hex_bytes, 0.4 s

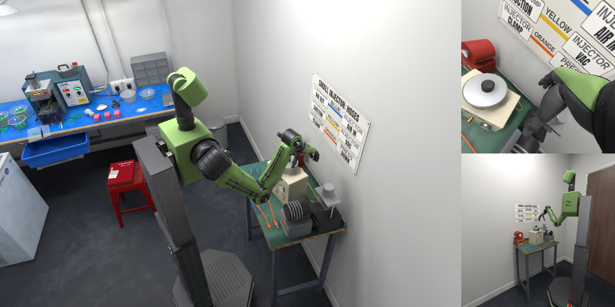R 275 980 1056, -4 100 1, 87 3 48, 96, tips 15 -12 123, 21 106 124, 4 106 125, -13 107 122. Base. Camera 2131, -5 65 76, 100 7 0

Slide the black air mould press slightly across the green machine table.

82E9CE93698D92BA27000800800800800800800800800800800800800800800800
